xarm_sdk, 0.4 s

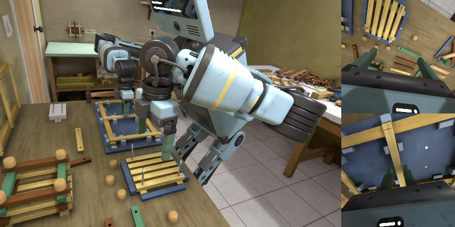R 385 -106 55, 0 0 -100, 17 98 0, 29. L 500 329 209, 0 0 -100, 0 100 0, 110. Base. Camera 728 687 505, -54 -71 -45, -82 56 11
right.set_servo_cartesian([385.3, -105.6, 54.6, 179.9, 0.2, 170.0])
right.set_gripper_position(220)
left.set_servo_cartesian([500.0, 329.0, 209.3, -180.0, 0.3, -179.9])
left.set_gripper_position(850)
base.move(0.0, 0.0, 0.0)

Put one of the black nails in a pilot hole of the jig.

right.set_servo_cartesian([445.2, -142.1, 75.8, 180.0, 0.2, 170.0])
left.set_servo_cartesian([499.9, 329.0, 209.3, -180.0, 0.3, -179.9])
base.move(0.1, 0.2, 0.0)
